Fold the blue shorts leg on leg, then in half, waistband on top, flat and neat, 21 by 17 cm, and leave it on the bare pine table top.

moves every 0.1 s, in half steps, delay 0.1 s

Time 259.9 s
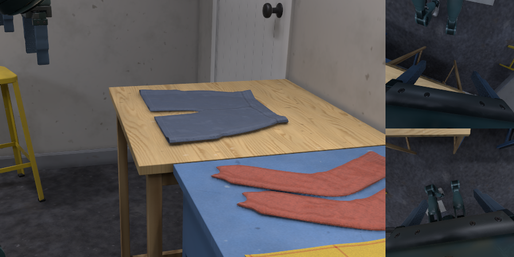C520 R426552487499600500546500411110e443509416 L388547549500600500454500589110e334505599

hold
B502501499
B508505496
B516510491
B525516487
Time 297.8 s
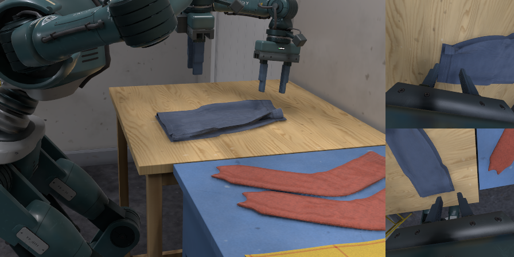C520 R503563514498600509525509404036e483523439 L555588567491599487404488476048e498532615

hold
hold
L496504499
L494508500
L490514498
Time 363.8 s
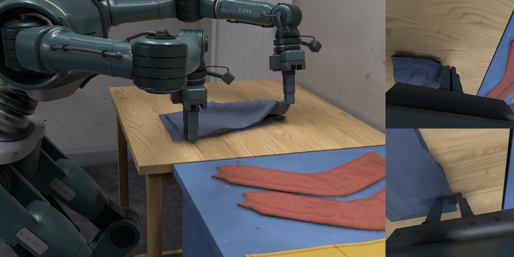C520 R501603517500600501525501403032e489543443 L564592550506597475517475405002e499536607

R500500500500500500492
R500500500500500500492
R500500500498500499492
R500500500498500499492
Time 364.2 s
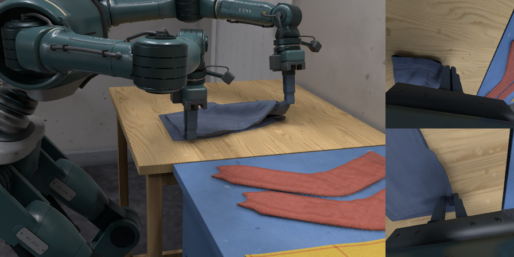C520 R501603517500600501525501403016e489543443 L564592550506597475517475405002e499536607

R500500500500500500493
R500500500500500500495
R500502500500500500497
R500502500500500500497
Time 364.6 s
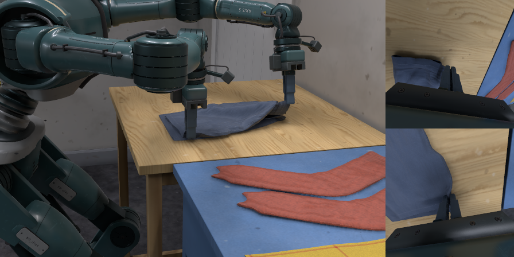C520 R501603517500600501525500403004e489543443 L564592550506597475517475405002e499536607

hold
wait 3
R497498501 L499498502
R496492505 L498494506500498500500
R491482512497500501500 L498490510
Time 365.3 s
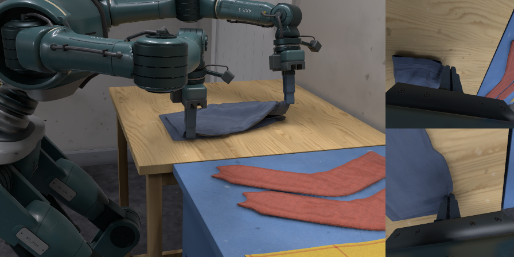C520 R501602518500600501525501403003e489543444 L564591551506597475517475405002e499536607

R488474519 L496486516502498501500
R486466525500500500500 L495484519
R486462527 L494482521501498503500
R483462528 L493482523503498503500
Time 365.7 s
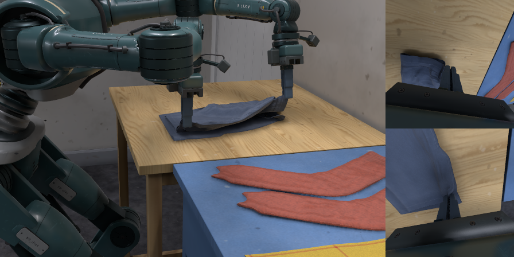C520 R498595522500600500525500403003e492539448 L563588555506597476519476405002e499534611

R484462530 L493482523504498501500
R484462530 L493482525504498501500
R484462530 L493482525504498501500
R486464531 L493482525504498501500
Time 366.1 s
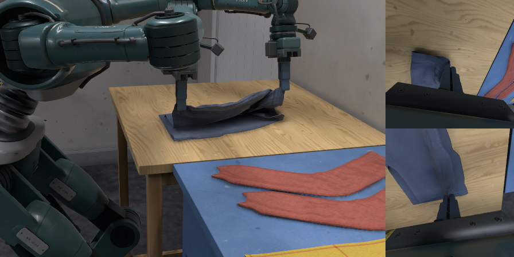C520 R494587529500600500525500403003e494535454 L561584560505598479520479404002e498531614

R486464531 L493482525504500501500
R486464531 L492484527504500501500
R486464531 L492486527504498501500
R485464533 L492488527506498502500
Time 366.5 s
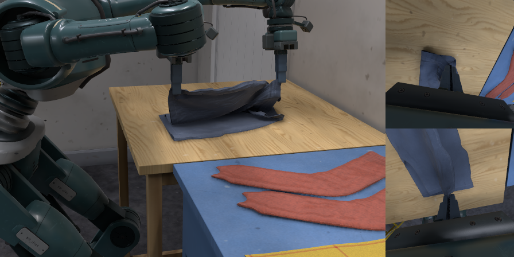C520 R492579535500600500525500403003e496530461 L560580565505598482521481404002e496529618

R485464533e504472534 L493488525506498502500
R487464534e503472531 L493488523506498502500
R487466534502500501500e501474530 L495490524506498502500
R485468533 L494490526506498502500
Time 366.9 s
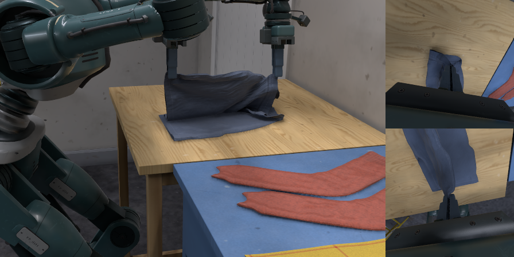C520 R489572543500600500525500403003e497524469 L558578571503599486523486404002e495527621

R486470537 L492492527506498500500
R487474540 L492492527506498500500
R486478542 L491494529506498502500
R485480544 L491496529506500502500
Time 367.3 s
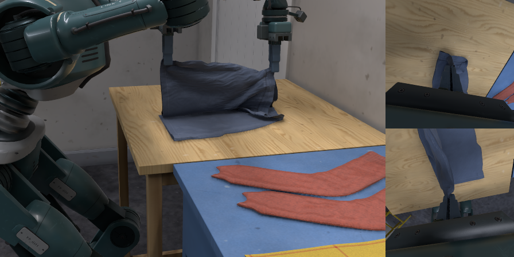C520 R486566551500600500525500403003e497520478 L556576577503600490524490403002e494525624

R485484544 L492496527506500502500
R488488543 L494498526506498502500
R490492537 L494498521
R493496525 L496500516502498501500
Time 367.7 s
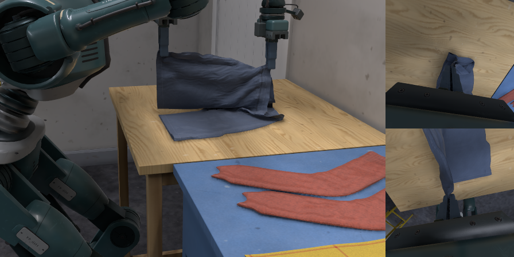C520 R483563560500600500525500403003e496518487 L555576582501600494525494403002e492524627

R494498515 L498500510
L499500504502500501500
hold
hold
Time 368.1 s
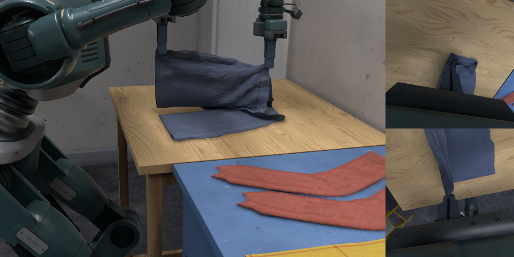C520 R482563562500600500525500403003e496518489 L554576583501600495525495403002e492524628

R500500500
R500500500499500502500
hold
hold
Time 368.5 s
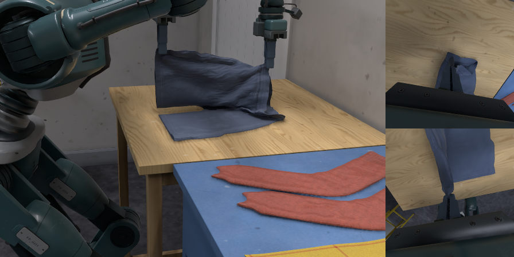C520 R483563562499600500525500403003e496518489 L554576583501600495525495403002e492524628

hold
hold
hold
hold
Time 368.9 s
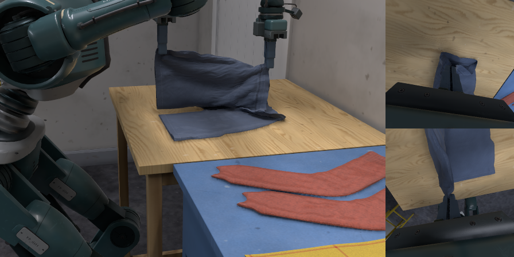C520 R483563562499600500525500403003e496518489 L554576583501600495525495403002e492524628

hold
hold
hold
hold
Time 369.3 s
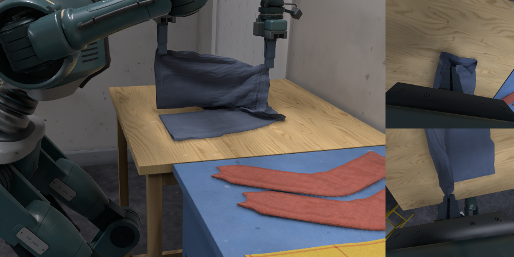C520 R483563562499600500525500403003e496518489 L554576583501600495525495403002e492524628

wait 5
R499500502 L500500504
R500500506 L498502510
R498500512 L495504519496500499500e490496522
R495502518502500501500 L494504528494500498500
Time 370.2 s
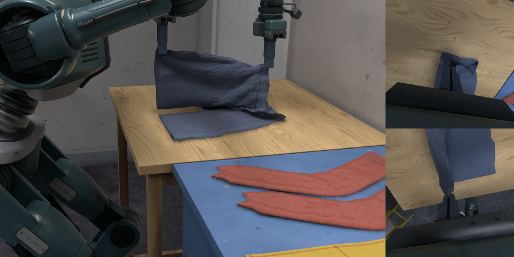C520 R482563563499600500525500403003e496518490 L554576585501600494525494403002e492524628

R494502521 L493506534494500498500
R493504523504500501500 L493510536494500498500
R493506523 L492514538494500500500
R495508524504500501500 L492514538492500499500
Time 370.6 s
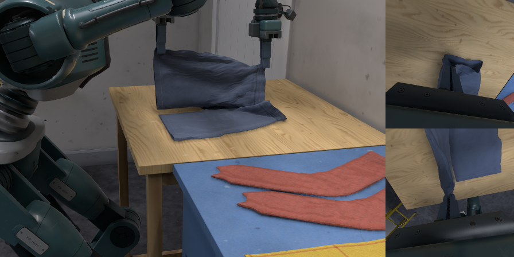C520 R481564568499600502525502403003e496518494 L552578593503599489525489404002e487526638

R496508522 L493516536493500497500
R494508521 L493518536493500497500
R494510521502500501500 L492522533492500499500
R497512520504500501500 L493524534492500499500
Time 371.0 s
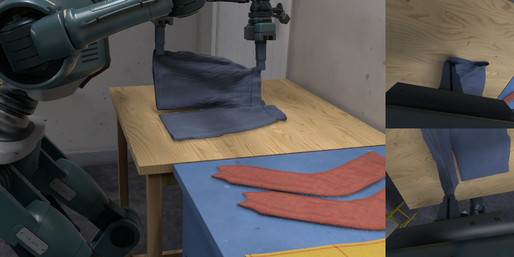C520 R480566573498600503525504403003e496519498 L551582600505598483524483405002e483529646

R497512518 L494524532494500500500
R495512518504500500500 L495526530494500498500
R495512519 L495526530493500497500
R495514519502500501500 L493528529493500497500
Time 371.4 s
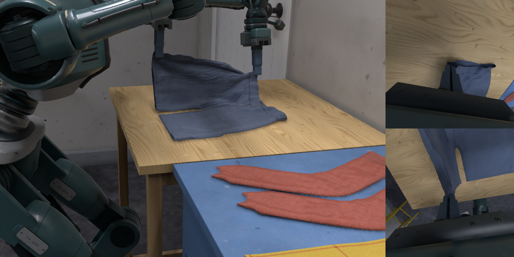C520 R479568577498600506525506403003e496521501 L549588607506597478524478406002e479533651

R497516520504500501500 L495528530494500498500
R497516520 L496528528494500498500
R497516518504500501500 L496530528494498500500
R497518520 L496530528494500500500
